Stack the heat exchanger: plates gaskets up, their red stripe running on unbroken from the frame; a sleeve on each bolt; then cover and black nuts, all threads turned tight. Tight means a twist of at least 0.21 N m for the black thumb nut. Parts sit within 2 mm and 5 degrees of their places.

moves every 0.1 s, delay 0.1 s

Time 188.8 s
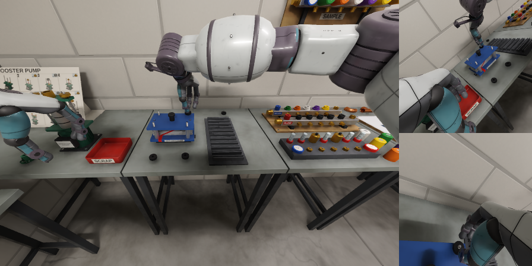C537 R487569389501600503535497594034t519528652i534577654m510589656e584511318 L406561311500600500473500404060t521482653i530402654m505402654e323538206 E499537

R532510528500473500500t502491501i499515500e543515488
R533517529500471501500t501496501e544521487
R534518529500471501500t500500501e539524487
R535518529500471501500t500502500e534523488
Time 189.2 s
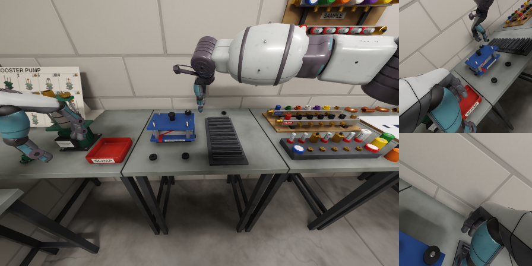C538 R499574399501600502499498600052t521520653i533591654m509593655e597515313 L406561311500600500473500404060t521482653i530402654m505402654e323538205 E499537

R534519529500471501500t500503500m500499500
R533519529500472501500t500503500
R532520529500473501500
R532519528500474501500
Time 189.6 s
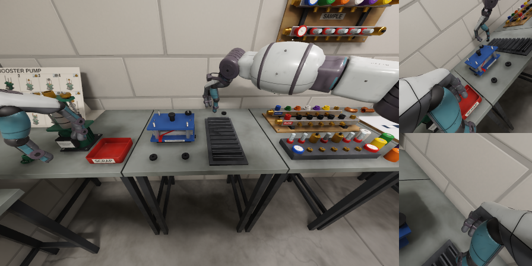C538 R513582412501600501458499591049t521523653i533592654m509592655e608526310 L406561311500600500473500404060t521482653i530402654m505402654e323538206 E499537

R531518527500474501500
R530517527500475500500
R530518526500475500500
R524515521500479500500e480518512
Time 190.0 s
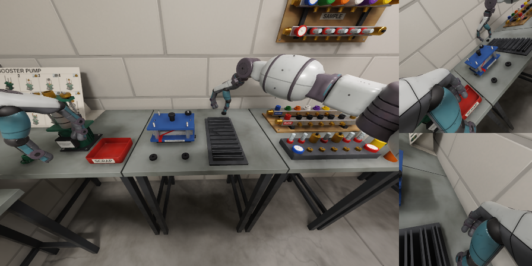C538 R527590423500600501426500568048t521523653i533592654m509592655e608538311 L406561311500600500473500404060t521482653i530402654m505402654e323538206 E499537

R517511515500485500500e482510509
R509505508500491500500
hold
hold
